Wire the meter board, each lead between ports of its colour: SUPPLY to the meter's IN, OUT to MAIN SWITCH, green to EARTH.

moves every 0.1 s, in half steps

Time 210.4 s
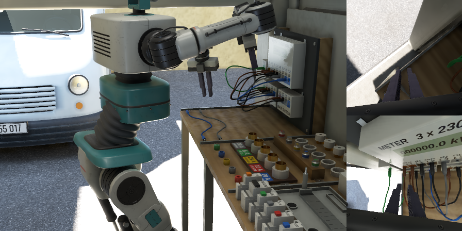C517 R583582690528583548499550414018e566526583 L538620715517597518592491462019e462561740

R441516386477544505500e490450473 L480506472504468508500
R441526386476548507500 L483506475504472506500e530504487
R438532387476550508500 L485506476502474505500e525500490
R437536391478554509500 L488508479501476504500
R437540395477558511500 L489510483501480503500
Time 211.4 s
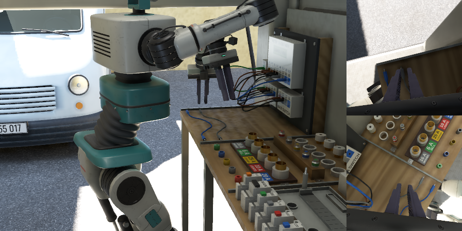C517 R549605630520596481412510454018e565519577 L530625704501597525600498505019e473564735

R451586436493560514500 L493512491501486503500e513496494
R457590447494550511500 L493514491501488503500e511502493
R466586458497534509500 L494514492504492501500
R479570476500518506500 L496514494502496501500
R491550488501506504500 L499510497
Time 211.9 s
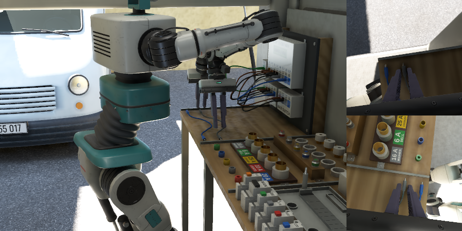C517 R540627619504596473401500487018e569532576 L529629701497596527599499513019e475565733

R497526497 L499506502
hold
L500500500
hold
R500500500
hold
R500506500 L500504500502500501500
R500516500498498499500 L502512501
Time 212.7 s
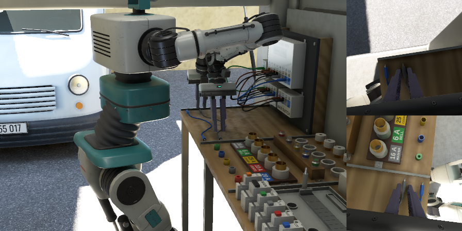C517 R540630619503596473401500486018e569534576 L529630702497596527599500513019e475565733

R503522499 L502520501501498503500
R502524501501498498500 L499526502
R500522500 L498524499500500500500
R500516500 L500516500
R500510500 L500508500
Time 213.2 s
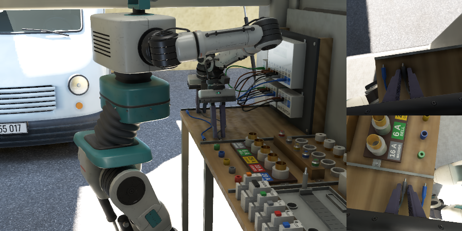C517 R540635619505596473401501485018e569537578 L529635702496596528599500514019e476568732

hold
hold
R500502500500500500482 L500502500500500500482
hold
hold
hold
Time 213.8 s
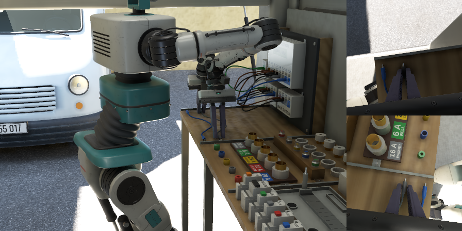C517 R540635619505596473401501485017e569537578 L529635702496596528599500514011e475568732

hold
R502502501500500500500
hold
hold
R502482507504500499500 L500484494496500501500
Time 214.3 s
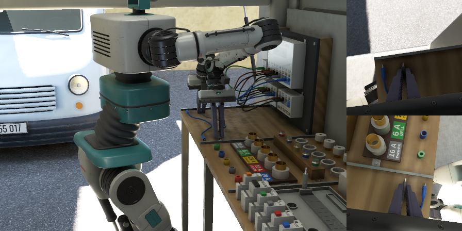C517 R540635619504596473401500485010e569538578 L529635702496596528599500514010e475568732

R504464514506498500500 L503462486491502501500
R510452520508490503500 L512432479485514499500
R519448526508478503500 L523412472477528498500e500458511
R530452530504462499500 L530404468470544502500
R541458529503450499500 L535406466469556504500
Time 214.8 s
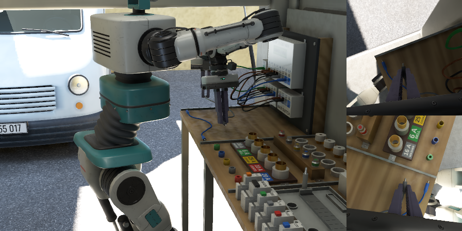C517 R545622625509598480407501463010e569531575 L535614695500600508599501487010e476560734

R543466528503444499500e495476496 L537418468474564501500
R546474525501442496500 L535432472480568495500
R548478526502440494500 L536446477487568489500
R550478526505440493500 L535458478492568487500
R558478529505436491500 L539468473495564483500
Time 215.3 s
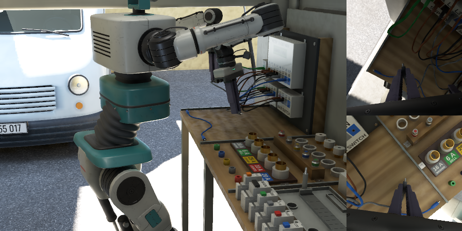C517 R557616632520597490437505423010e568526572 L543598688506600493576491435010e480553733

R565478532508432490500 L545472469497558478500
R577478534512432491500 L555476464499554474500
R587478537513432492500e504502440 L565476461497550471500e521494488
R597482538518436491500e502512439 L575468461497546471500e523490483
R601486538519444494500e503524448 L583460468497540473500
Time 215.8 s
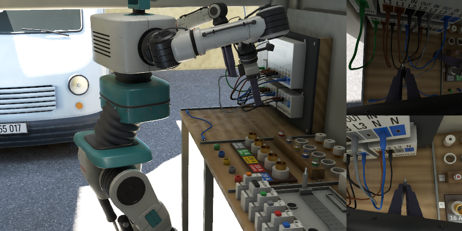C517 R582609643526595520501520402010e569527558 L562589677525595482526476407010e486552729

R592494528512464496500 L586458486495528479500
R576502520505484498500 L583464504494514487500
R552508516 L567476513496506492500
R533508509501498498500 L548490513
R514506503 L527498507
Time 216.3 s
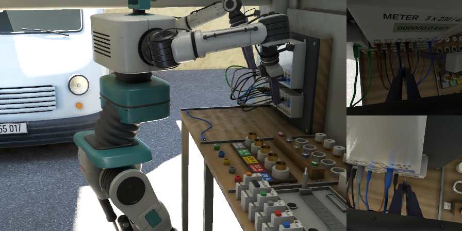C517 R598610647524593526513524404010e570532557 L580582678530592476514471405010e495548721

R504502501 L508500503501500498500
R500500500
hold
hold
R503500499
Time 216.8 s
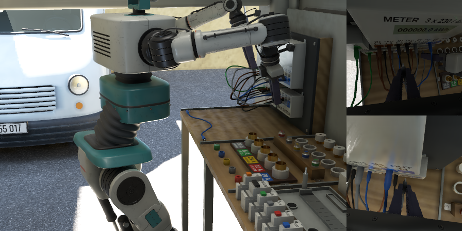C517 R598610648525593527514524404010e570533557 L581582679531592476513471405010e495548721

R504500499499500502500
R510502501
R514502503
R516500502
R518498502
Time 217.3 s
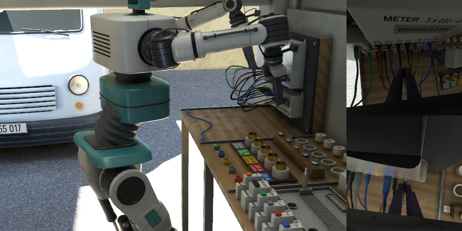C517 R601611648523594526514524404010e570533558 L581582679531592476513471405010e495548721

R522500504
R527500503
R528500504
R528500504501502496500
R520500503
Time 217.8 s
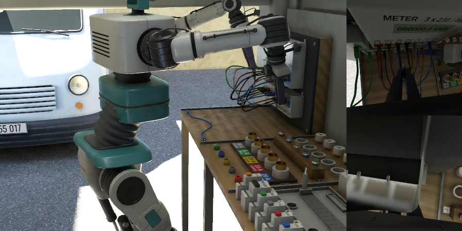C517 R602611648521594526513523404010e571534559 L580582678531592476513471405010e495548721

R508500501
R500500500
R496500499
hold
R496498499
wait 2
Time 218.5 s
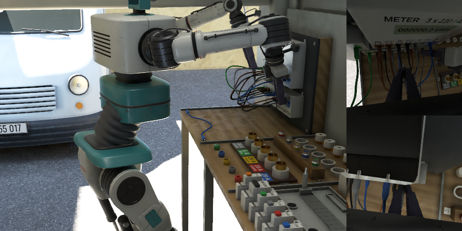C517 R602611648524593527513524404010e571534558 L581583679531592476513471405010e495548721

R498498499500500500510
R498498499500500500508
hold
hold
hold
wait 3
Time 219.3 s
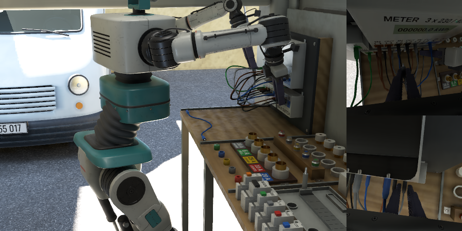C517 R602610648524593527513524404018e570534558 L581582679531592476513471405010e495548721

R496478494 L505504491501500498500
R488458487 L509510480
R473466474497506501500 L514514460503498497500
R460486464496514501500e493474478 L519512447506496494500
R441508450491530501500e492472487 L524500445
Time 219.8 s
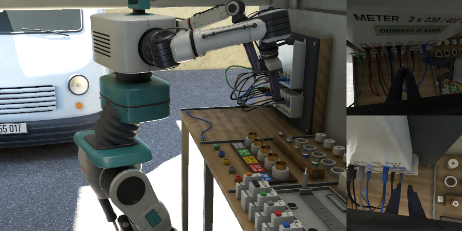C517 R595604641526594522505522403018e569529553 L584585669534592480514474405010e498549717

R425520442485546501500 L527490448503498499500
R417530441482558502500 L529494453499500502500
R417536447482562504500 L529500459497502503500
R425536459485556505500 L527508471495502502500
R438530472487548506500 L525512483495502502500
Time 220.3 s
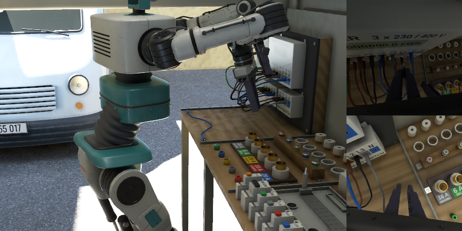C517 R574613627528596494455507411018e569525560 L592585658531592477514472405010e506546705

R452524481489538507500 L522516493
R462520487494532506500 L520518498
R468518489494526504500 L518518502
R473514493495520502500 L516514502
R484508497497512503500 L510508501
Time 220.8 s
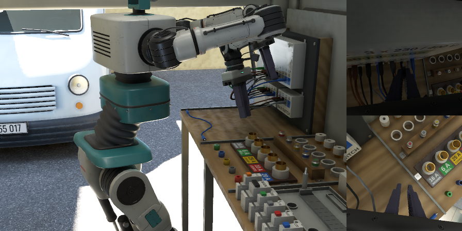C517 R565617624521596482434500425018e569528568 L597589658531592477514471405010e509547700

R496504501499504502500
R500500500
hold
hold
L504498501
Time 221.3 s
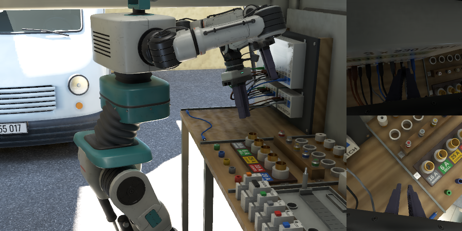C517 R564618624520596481433500426018e569528568 L597589658531592477514471405010e509548700

L508498503500502500500
L512498502
L516498502
L518500502
L518500502
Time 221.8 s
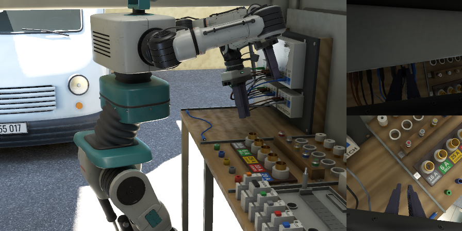C517 R564618624520596481433500426018e569528568 L600589659530592476513471405010e511546696

L520500503
L527500503
R502502501 L530500504
L530500504
L524500504
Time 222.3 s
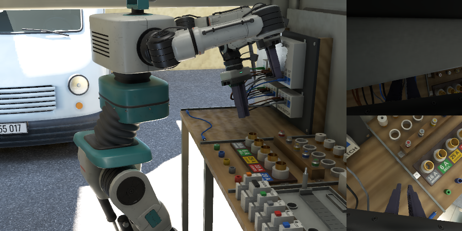C517 R563617624520596481433500426018e569528568 L602589659527593476513472405011e513543689

L510500501
L502500501
L496500501e489504532
L494498500e493502519
Re498494499 Le500500506
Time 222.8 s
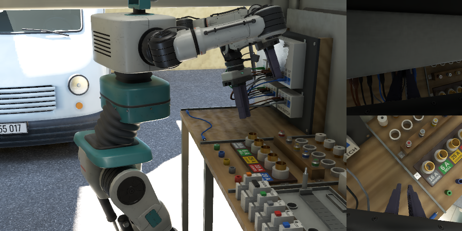C517 R564618624520596481433499426018e569528568 L602589659531592477513471405011e511545696

hold
hold
L498498499499500502510
L500498500499500502508
hold
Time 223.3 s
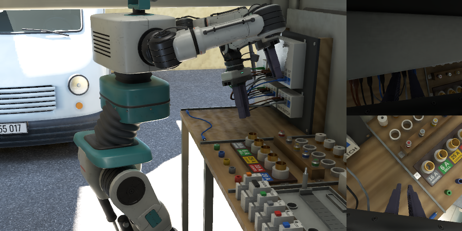C517 R564618624520596481433500426018e569527568 L602589659531592476513471405020e511545695

hold
hold
hold
hold
hold
R474502495500512500500 L494478504
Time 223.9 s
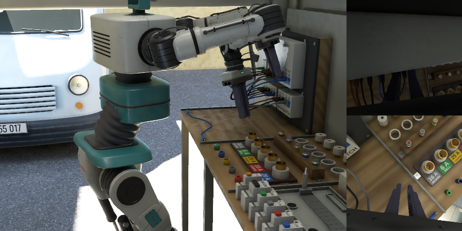C517 R563618624520596481432500427018e569527568 L602589659530592476513471405018e511545695

R448504492500526500500 L484460509
R429506490500534500500 L455464525500496500500
R424510488500538500500 L428482540501490503500
R429510490500534500500 L405498551502474505500
R439508491500530500500 L391510555504460508500e437512594
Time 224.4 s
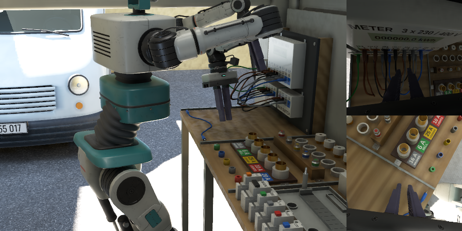C517 R545620621513596476413500452018e568528574 L584582668532593482527473408018e502546711

R448508490499528502500 L384524557504452512500
R454508492499524502500 L382534558505450515500
R460510492500520500500 L384538559507446517500
R466508494500518500500 L384536557507442517500
R470508494500516500500 L387542556504438518500
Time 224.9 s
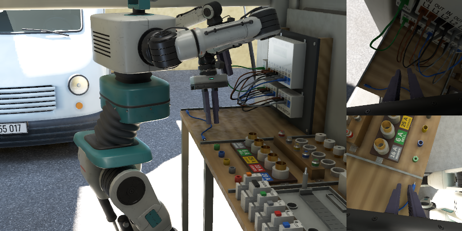C517 R533622619508596474404500471018e568530579 L552591684525597502572483432018e485550729

R474508495500514500500e495500513 L390550554502438518500e441498536
R478510496499512502500e496500511 L395558550501436515500e439496534
R480510497499512502500 L403564546501434515500e445512529
R482510498500512500500 L411574543504434514500
R484512498500510500500 L416580538507434511500
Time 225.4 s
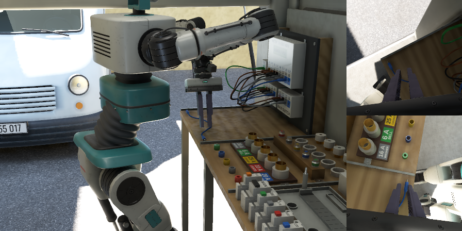C517 R527625618504596473402500483018e567531581 L525609697507599515599495487018e469553739

R487514500500508500500 L428586530511442510500
R490516499500506500500 L443588522515454512500
R494516498 L466574513516474508500
R496512499 L485556505512494502500
R500506500 L496530501506502500500
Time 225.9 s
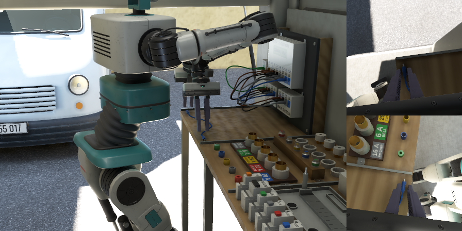C517 R525629617503596472401500486018e567533583 L514629701496596527599500515018e466563738

L498510499
hold
R500500500
hold
R500510500 L503508499
R502522501501502498500 L503518499500498500500
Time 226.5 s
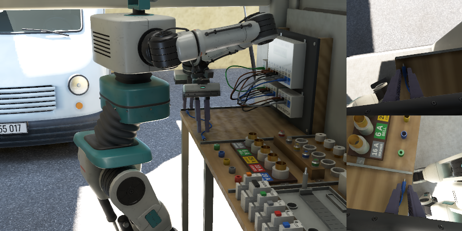C517 R525630617504596472401500486018e567534583 L515630701496596527599500515018e467564738

R502526501 L501526498
R500524500 L500526500e501504498
R500520500 L500520500
R500514500 L500512500501500498500
R500506500
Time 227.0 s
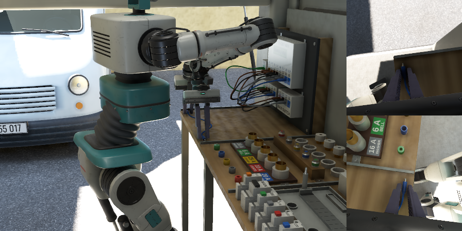C517 R526635618504596473401500487018e567537585 L515635701496596527599500515018e467566737

L500502500
hold
hold
R500502500502500501482 L500502500500500500482
hold
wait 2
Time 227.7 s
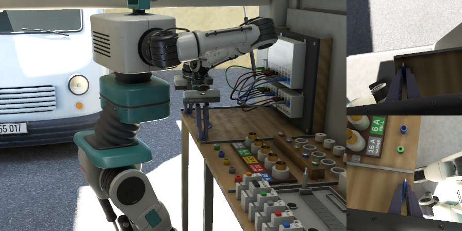C517 R525636618504596474401500487011e567538584 L515635701496596528599499515011e467566737

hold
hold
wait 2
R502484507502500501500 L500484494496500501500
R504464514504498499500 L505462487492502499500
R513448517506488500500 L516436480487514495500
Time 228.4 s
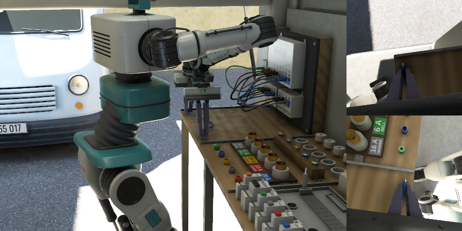C517 R526632619504597475401500486010e567535584 L515632699497597525599500515010e467564738

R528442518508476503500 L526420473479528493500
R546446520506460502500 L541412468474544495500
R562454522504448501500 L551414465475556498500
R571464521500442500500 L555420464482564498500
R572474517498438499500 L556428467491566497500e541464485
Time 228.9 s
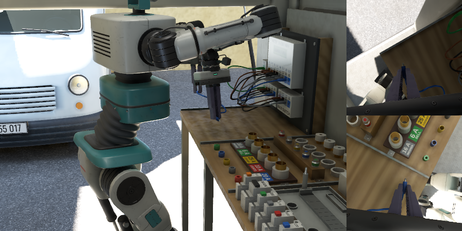C517 R539618625510598482414500449010e568528575 L527608691507600503596494471010e468555739

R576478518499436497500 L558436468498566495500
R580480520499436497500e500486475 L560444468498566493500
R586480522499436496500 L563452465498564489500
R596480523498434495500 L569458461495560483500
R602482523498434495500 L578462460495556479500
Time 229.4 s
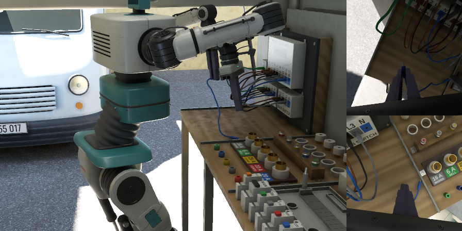C517 R563612631521597491460500408000e568526567 L544593681515599494561486422010e481548733

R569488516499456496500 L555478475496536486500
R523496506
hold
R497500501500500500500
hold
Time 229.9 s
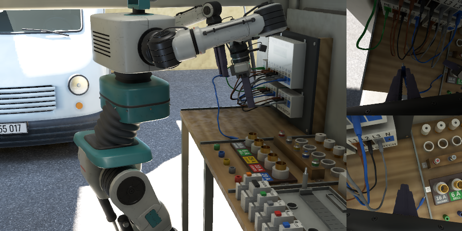C517 R571611633524597495478500402000e569526565 L551590678520597490546481413010e483548731

hold
R487512489500510500518 L500500500
R474526476498520499500
R458542462499530497500
R445552453499540497500
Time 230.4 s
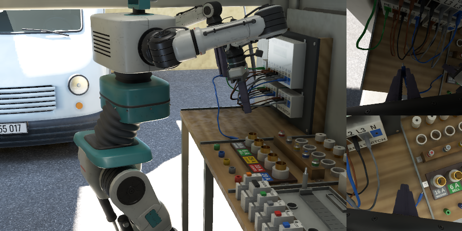C517 R566616628524597491465500406008e569528565 L551590678520598490547481413010e484548731

R442556448499544497500
R445554451499542497500
R456542461498532499500
R471528475500522500500
R485514488
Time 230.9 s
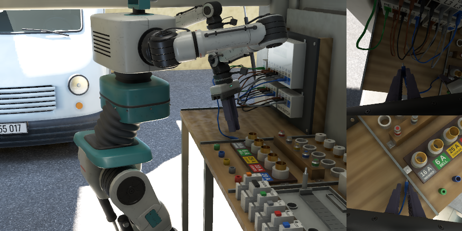C517 R553629616522596483436501423018e570535566 L551590678520598490547481413010e484548731

R495504496
hold
hold
R502510501497502501500
R504520501
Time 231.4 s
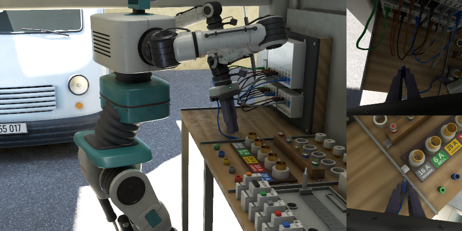C517 R553629616521596482435500424018e571536567 L551590678520598490547481413010e484548731

R502524501
R500522500e500506506
R500518500
R499510502
R500506500
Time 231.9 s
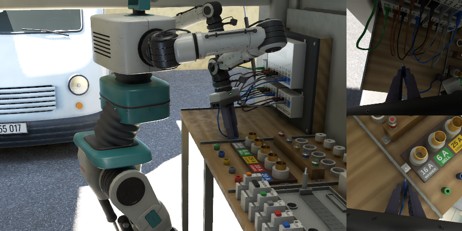C517 R553635616521596481434499424018e571538569 L551590678520598490547481413010e484548731

R500502500
hold
hold
R500500500500500500482
hold
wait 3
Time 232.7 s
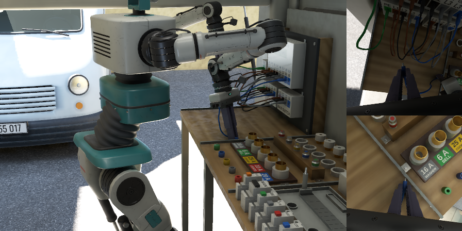C517 R553635616521596481434499424011e571538569 L551590678520598490547481413010e484548731

hold
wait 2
R502482501 L505498491497504497500
R505460504500498500500 L510496482496510494500
R517442512500488500500 L517494476494514492500
R531432521500476500500 L524492474493516489500
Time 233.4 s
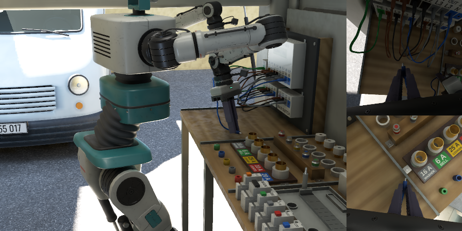C517 R555628617521596482438500422011e570534567 L553589674522596486540477411010e484549730

R549434534500458500500 L531488479493514489500
R568442543500442500500 L533484484494514492500
R577454546500434500500 L536482489498512493500
R583466548500434500500e498486482 L539480492498512493500
R592472552500438500500e500492489 L546480495498512493500
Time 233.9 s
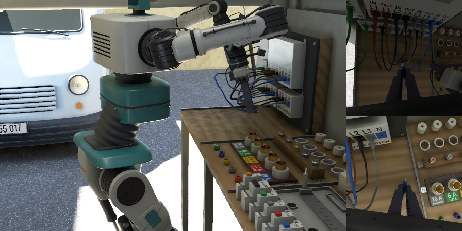C517 R573613629526596495485499401011e569527561 L563585670527594478526471408010e488549727

R601476551500444500500e501502496 L554484496499512491500
R596488540501464498500 L562490499499512491500
R583496529501486498500 L563492501498510493500
R565502521501496498500 L554496502500508494500
R545506512 L541498504
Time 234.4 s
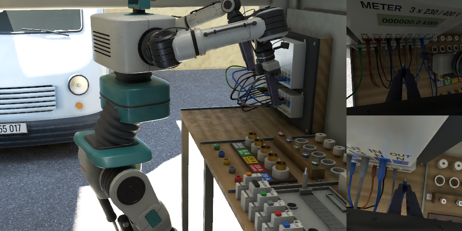C517 R597610639526596503513499401011e570529564 L579582670530592474514469406010e496547720

R521504505 L523498502501502496500
R506502502
hold
hold
R500502500501500498500
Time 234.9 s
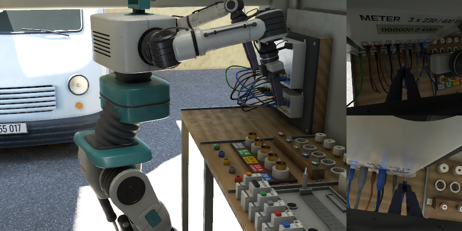C517 R600610640527596503513499401011e570530565 L582582671532591475513469406010e497547718

R502500501501500496500
R508500501
R514500503
R518500502
R520498503
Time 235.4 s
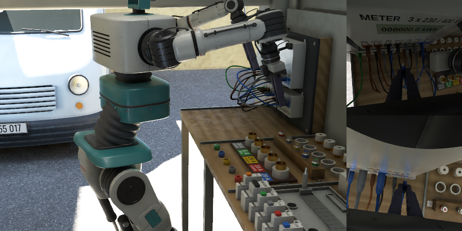C517 R602611640528596504513500401011e570531565 L581582671532591475513469406010e497547718

hold
R516500502 L502502501
hold
hold
R522500504
R528500504
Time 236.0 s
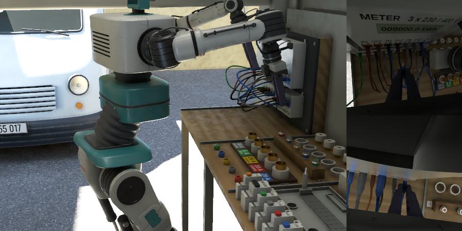C517 R602611640527596503513499401011e570531566 L581582671532591475513469406010e497547719

R530500504
R530500504
R520500503
R510500501
R502500501
